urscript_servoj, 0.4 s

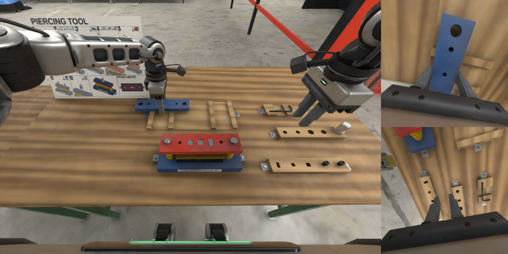R joints 120 70 -115 121 -79 88 -41, 362 -290 1011, 0 0 -100, 100 0 0, 22. L joints 92 19 -108 68 -81 75 -43, 542 114 890, -1 0 -100, -100 -1 1, 56. Torso joints 419. Base. Head 0 52. Camera 117 1 1284, 61 0 -79, 0 -100 0
servoj([2.1002, 1.2203, -2.0031, 2.1186, -1.3851, 1.5402, -0.7150]) # right
rq_move(204) # right
servoj([1.6028, 0.3368, -1.8921, 1.1822, -1.4200, 1.3010, -0.7423]) # left
rq_move(125) # left
set_torso([0.419])
set_base([0.000, 0.000, 0.0000])
set_head([0.0011, 0.9076])

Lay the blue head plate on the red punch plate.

servoj([2.1014, 1.2226, -2.0029, 2.1215, -1.3858, 1.5406, -0.7139]) # right
servoj([1.7378, 0.3352, -1.8407, 1.4229, -1.3813, 1.3834, -0.5143]) # left
rq_move(149) # left
